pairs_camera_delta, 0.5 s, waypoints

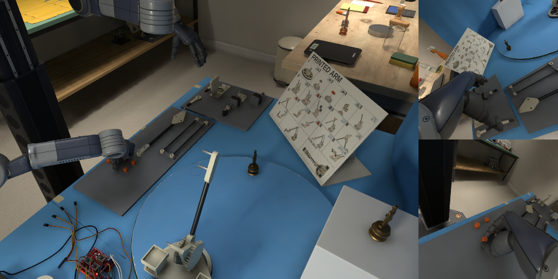R -317 84 1130, -16 73 66, 2 -67 74, 4, tips 16 30 125, 16 55 124, 6 44 71, -10 40 63, -21 39 57. L -85 -296 1222, 1 76 65, -87 -31 38, 96, tips 15 12 123, 21 -106 124, 4 -106 125, -13 -107 122, -28 -104 102. Base. Camera 816, -1 -76 -65

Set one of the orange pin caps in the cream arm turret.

R: position x=+5 y=-16 z=-27 rotation rx=+0.4 ry=-0.1 rz=+0.0 grip=-4 thumb thumb_x=+0 thumb_y=+9 thumb_z=-2 index index_x=+1 index_y=-4 index_z=-1 middle middle_x=+0 middle_y=+0 middle_z=-5 ring ring_x=+0 ring_y=+0 ring_z=-5 little little_x=+0 little_y=+1 little_z=-4 | L: position x=+0 y=+0 z=+0 rotation rx=+0.1 ry=-0.1 rz=+0.2 | base forward=+0 left=+0 turn_left=+0.0
